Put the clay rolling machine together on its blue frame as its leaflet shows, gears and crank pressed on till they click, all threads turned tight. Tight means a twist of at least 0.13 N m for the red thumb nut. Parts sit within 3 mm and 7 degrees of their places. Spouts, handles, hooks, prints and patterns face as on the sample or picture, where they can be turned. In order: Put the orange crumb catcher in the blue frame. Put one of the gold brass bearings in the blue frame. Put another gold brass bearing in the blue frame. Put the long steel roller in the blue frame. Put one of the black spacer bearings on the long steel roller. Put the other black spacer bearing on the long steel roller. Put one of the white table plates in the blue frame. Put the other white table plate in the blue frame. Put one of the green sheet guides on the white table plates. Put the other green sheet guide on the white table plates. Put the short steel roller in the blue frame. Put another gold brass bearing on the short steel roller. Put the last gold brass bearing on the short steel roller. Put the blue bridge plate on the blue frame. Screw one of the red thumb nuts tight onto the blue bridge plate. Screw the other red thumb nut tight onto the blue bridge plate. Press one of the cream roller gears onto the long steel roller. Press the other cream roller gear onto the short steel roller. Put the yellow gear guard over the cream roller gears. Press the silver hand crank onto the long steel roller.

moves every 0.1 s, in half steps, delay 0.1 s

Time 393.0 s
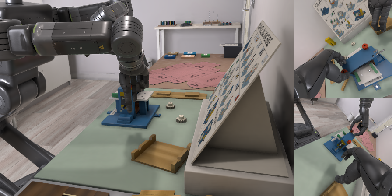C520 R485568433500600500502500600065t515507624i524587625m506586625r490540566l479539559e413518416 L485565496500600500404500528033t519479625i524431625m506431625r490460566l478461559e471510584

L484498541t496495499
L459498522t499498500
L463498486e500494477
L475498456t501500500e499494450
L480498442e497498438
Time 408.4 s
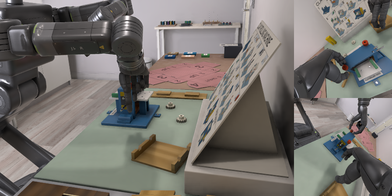C520 R485568433500600500502500600065t515507624i524587625m506586625r490540566l479539559e413518416 L482565497500600500404500527027t515474624i524433626m506433625r490460566l478461559e471508582

L498498501t500496500i500506500m500505500
Lt500497500i500505500m500505500
Lt500497500i500506500m500505500
Lt500497500i500501499m500505500
Lt500501500m500505500
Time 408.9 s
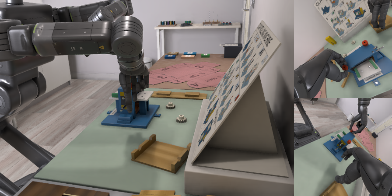C520 R485568433500600500502500600065t515507624i524587625m506586625r490540566l479539559e413518416 L482565497500600500404500527015t515470624i524439626m506440625r490460566l478461559e471508582

Lt500495499i499506499m500502499
Lt501485495i498511497m500506496r500500497l501500498
Lt502478493i498514496m499509495
Lt502481494i498512496m499508496r500500497l501499497
Lr500500497l501500497
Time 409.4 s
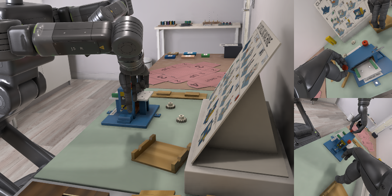C520 R485568433500600500502500600065t515507624i524587625m506586625r490540566l479539559e413518416 L482565497500600500404500528011t514467624i525440626m506442625r490460564l479461558e471508582

Li497512496r500500497l501500498
Lt503483494r500500497l500500498
L500498503500508500500t503482494r500500497l500500498
L500498503500540500500
L500498503500572500500t504481493i497513495m500508496r500499497l500499498e500508558
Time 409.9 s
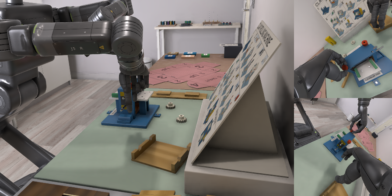C520 R485568433500600500502500600065t515507624i524587625m506586625r490540566l479539559e413518416 L482565497500600500406500533011t515467624i524440626m506442625r490460560l479460554e471508586

L500498503500586500500
L498498501500586500500t500480492i497514495m500506497l500499498
L497498500500586500500t497478491i497517494m500506497r500499499
L496496498499580498500t494476490i497519493m500506497l500499499
L496496498497552500500i498520492r499499499e500512513
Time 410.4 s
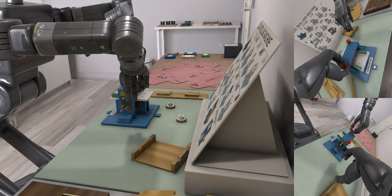C520 R486569433500600500502500600065t515507624i524587625m506586625r490540566l479539559e413518416 L483565497500600501456499590009t523466623i523438626m505446623r490459557l478459552e470512598

Lt492476490m500504498r499499499
hold
Lt491476490i496519493r500499499
L494496499502504499500
L494496499502530499500
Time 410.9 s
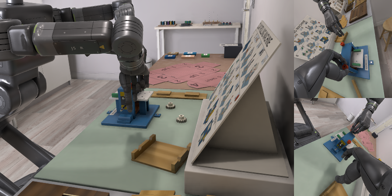C520 R486568433500600500502500600065t515507624i524587625m506586625r490540566l479539559e413518416 L483565497500600499470501595009t520466624i524438626m505447623r490458556l478458551e470513599

L494498499500560500500
L494498499500578500500t493476490i497520492m501502499r500499500
L494498499503584500500
L492498499503586500500
L490496500501588502500t501478491i496524491m500502500e503522429
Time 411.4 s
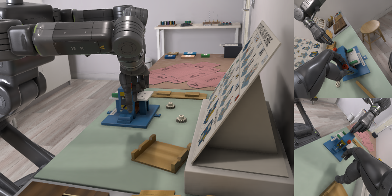C520 R486569433500600500502500600065t515507624i524587625m506586625r490540566l479539559e413518416 L484565496501600500529500596003t510462622i524437626m506449622r490457556l478458551e472522591

L489496506501564502500t509480492i497520493m499507497
L490496510501530502500
L492498516503508500500t510485494i497517494m500510495
hold
Lm500512494
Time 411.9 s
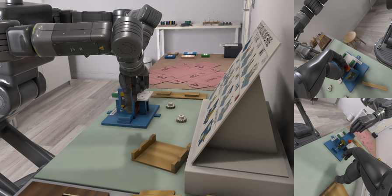C520 R485569432500600500502500600065t515507624i524587625m506586625r490540566l479539559e412518416 L483565494500600498561502579000t509452619i524444626m507445625r490457556l478458551e472523584

Lt508492497i498512495m498510495r500501501l500500501
Lt507506502i499501498m498500498r500500503l501502504
Lt506520505i501489500m499490500r500502508l501502506
Lt506524506i501488500m500488500r500502508l501502507
Lt507529506i500488500r500502506
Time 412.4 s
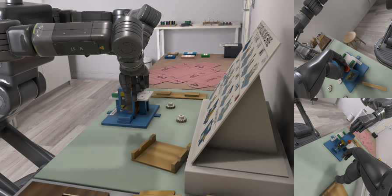C520 R485569433500600500502500600065t515507624i524587625m506586625r490540566l479539559e413518416 L483565494500600498561502579000t508452618i524439625m506439625r490458561l479460556e472523584

Lt509532507i499495500r500501503
Lt511535506
Lt515529504
Lt503502500
Lt497490500
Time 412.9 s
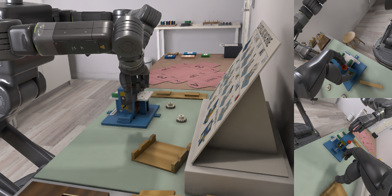C520 R486568434500600500502500600065t515507624i524587625m506586625r490540566l479539559e413518417 L483565497500600499561501579043t520489625i524431625m507432625r490460566l479461559e471523585

Lt495487500
hold
Lt499496500
hold
hold
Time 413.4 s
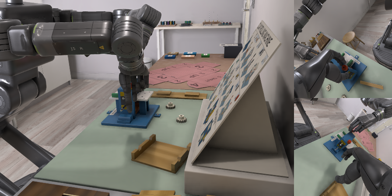C520 R485568433500600500502500600065t515507624i524587625m506586625r490540566l479539559e413518416 L483565496500600500561500579030t515476625i524431625m507432625r490460566l479461559e472523585

L500498503500490500500
L498498501500478500500
L498498504500460500500
L498498504500444500500
L498496504499432498500e497470548
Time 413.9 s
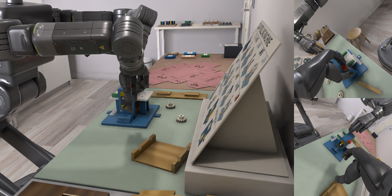C520 R485568433500600500502500600065t515507624i524587625m506586625r490540566l479539559e413518416 L483565496500600500536500593029t515476625i524431625m507432625r490460566l479461559e471522591

L497496502499424498500
L497498502500420500500
L497498502498420501500
L498498501498422501500
L498498501500422500500
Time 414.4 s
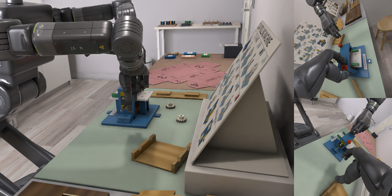C520 R485568433500600500502500600065t515507624i524587625m506586625r490540566l479539559e413518416 L483565497500600500466500594029t515476625i524431625m507432625r490460566l479461559e470511598

L497496502500420500500
L498496501500420500500e501478456
L498498501500422500500
L498498501500428500500
L498498501500440500500
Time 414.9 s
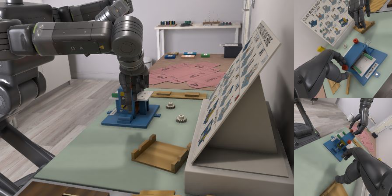C520 R485568433500600500502500600065t515507624i524587625m506586625r490540566l479539559e413518416 L482565497500600500412500548029t515476625i524431625m507432625r490460566l479461559e470506587

L500498503500456500500e499492463
L498498504500474500500
L497498502500490500500
L498496501
hold
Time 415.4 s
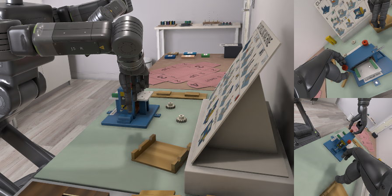C520 R485568433500600500502500600065t515507624i524587625m506586625r490540566l479539559e413518416 L482565497500600500404500527029t515476625i524431625m507432625r490460566l479461559e470505582

hold
Lt500494500i500505500m500505500
hold
Lt500494500i500505500m500505500
Lt500494500i500506500m500505500
Lt500494500i500505500m500505500
Lt500499499i500506500m500505500
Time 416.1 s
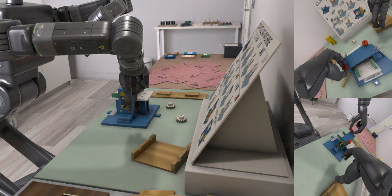C520 R485568433500600500502500600065t515507624i524587625m506586625r490540566l479539559e413519416 L482565497500600500404500527016t515469625i524438626m507438625r490460566l479461559e470505582

L500498503500506500500t500496498i500502499m500501499
L500498503500536500500t501485495i499507497m499505497r500500499l500500499
L498498504500570500500t502474491i498511496m499509495r500500497l500500497e501510560
L500498503498586501500t503469487i497514494m499512494
L500498503497588500500t501470488i497515495r500500497
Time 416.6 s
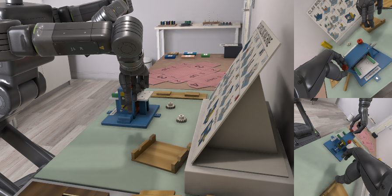C520 R485568433500600500502500600065t515507624i524587625m506586625r490540566l479539559e413518416 L482565497500600501419499559012t517466624i524438626m506441624r490460564l479461557e470506592

L500496500497584500500t500472488i497517494m500510496r500500497l501499498
L499496498499578498500m500508496l501499498e499512524
L498496497499554498500t494473488i498519493m500506497r500500497l501499498
L496496498499524498500r500500497l500500498
Lt490474488m500503498l500500498
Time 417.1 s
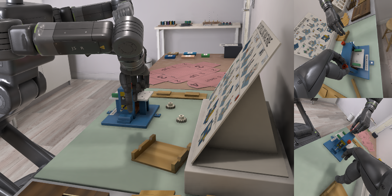C520 R486568433500600500502500600065t515507624i524587625m506586625r490540566l479539559e413518416 L483565497500600500469500595008t524464624i524437626m505446623r490460560l479460554e470510599

L496496498500502500500t489474488r500499498l500500498
hold
Lt493477491i496517494
Lt494489497i498508498m501501500
Lt500501500i500499500m500499500r500501501l500500501
Li500499500
